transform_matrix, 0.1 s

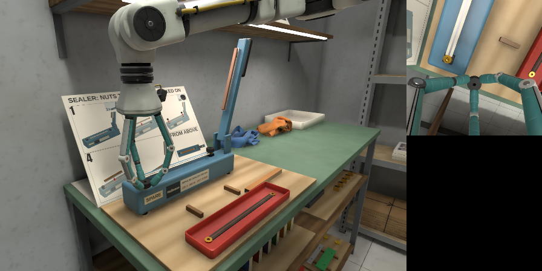R 597 -71 108, 0 0 -100, -98 19 0, 18, tips 0 -15 198, 13 8 199, -14 8 200. Camera 198 204 342, 63 -73 -28, -76 -65 0
matrix: -0.195 -0.981 -0.002 0.597 -0.981 0.195 -0.003 -0.071 0.003 0.002 -1.000 0.108; gripper: 0.018; thumb: 0.000 -0.015 0.198; index: 0.013 0.008 0.199; middle: -0.014 0.008 0.200

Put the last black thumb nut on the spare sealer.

matrix: 0.318 -0.948 -0.002 0.620 -0.948 -0.318 -0.003 -0.080 0.002 0.002 -1.000 0.117; gripper: 0.003; thumb: 0.000 -0.004 0.195; index: -0.003 0.001 0.193; middle: 0.003 -0.002 0.193
